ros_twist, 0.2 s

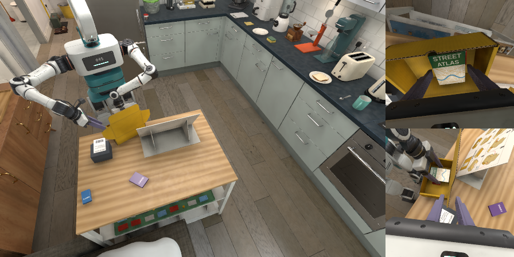R 535 -172 1012, -6 50 -86, 99 11 0, 34. L 440 2 812, 42 5 -91, -11 99 0, 103. Base. Camera 1485 -149 1913, -53 37 -76, 55 83 2

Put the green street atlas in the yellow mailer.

right_twist: {linear: {x: 0.000, y: 0.000, z: 0.000}, angular: {x: 0.00, y: 0.00, z: 0.00}}
right_gripper: {position: 0.060}
left_twist: {linear: {x: 0.000, y: 0.000, z: 0.000}, angular: {x: 0.00, y: 0.00, z: 0.00}}
left_gripper: {position: 0.104}
cmd_vel: {linear: {x: 0.000, y: 0.000}, angular: {z: 0.00}}
